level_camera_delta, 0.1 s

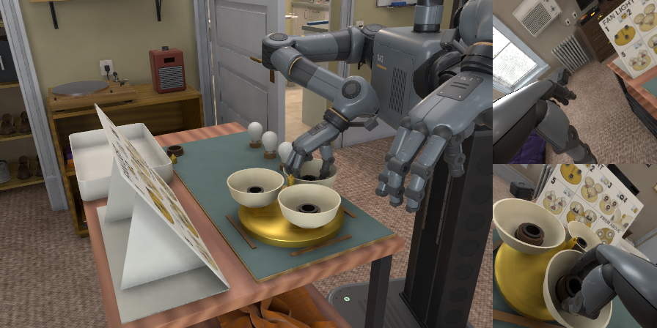R 134 444 885, -5 100 -2, -97 -5 -22, 42, tips 15 16 123, 26 74 125, 6 75 125, -13 42 57. L 217 242 473, 0 100 0, 88 -1 47, 96, tips 17 13 122, 29 -106 123, 6 -107 125, -18 -107 121. Camera 518, -1 41 91, 100 3 0

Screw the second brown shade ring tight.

R500500501501524500485t506541487i498478494m500477492r500500500 L500500500
